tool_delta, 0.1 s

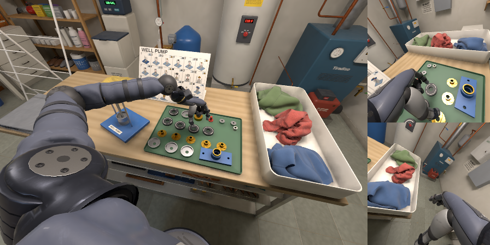R 537 311 107, 0 100 0, 59 0 81, 96, tips 15 -12 123, 21 106 124, 4 106 125, -13 107 122, -28 104 102. L 74 467 441, 21 93 -31, -82 -1 -57, 46, tips 15 -5 124, 15 -88 125, 6 -44 74, -10 -41 66, -22 -39 60. Base. Head 36 47. Camera 585, 0 73 68, 100 0 0

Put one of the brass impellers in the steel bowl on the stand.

R500500500500500500500 L522469537495500517499t500500500i500500500m500500500r500500500l500500500 B500500500 E500500
